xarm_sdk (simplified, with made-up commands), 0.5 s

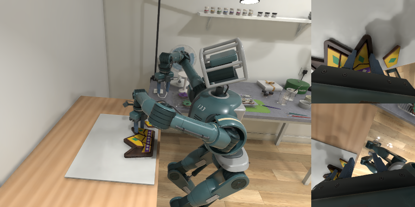R 290 -235 172, 0 0 -100, -87 -50 0, 54. L 425 -7 42, 0 0 -100, -61 -79 0, 39. Base. Camera 383 867 695, -4 -87 -49, -100 2 6
right.set_servo_cartesian([290.4, -234.6, 172.2, -179.9, 0.2, -59.9])
right.set_gripper_position(415)
left.set_servo_cartesian([424.8, -6.9, 41.6, -180.0, 0.1, -37.5])
left.set_gripper_position(303)
base.move(0.0, 0.0, 0.0)

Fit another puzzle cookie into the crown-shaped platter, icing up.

right.set_servo_cartesian([290.4, -234.5, 172.2, -179.9, 0.2, -59.9])
left.set_servo_cartesian([424.6, -7.1, 37.1, -180.0, 0.1, -37.4])
left.set_gripper_position(380)
base.move(-0.2, 0.0, 0.0)
